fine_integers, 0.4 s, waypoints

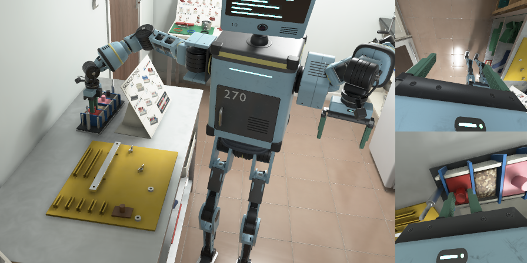R 38 -762 102, 0 0 -100, -99 -13 0, 30. L 479 354 506, 0 0 -100, 0 -100 0, 110. Base. Camera 1564 244 1130, -81 -24 -54, -33 94 7
3815,-76221,10185,23637,-20679,44,2955,47869,35437,50605,-31415,-16,-8,11000,0,0,0

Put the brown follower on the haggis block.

4216,-75920,16394,23631,-20697,7,3960,47849,35447,50518,-31417,-19,-9,11000,67,-7,0
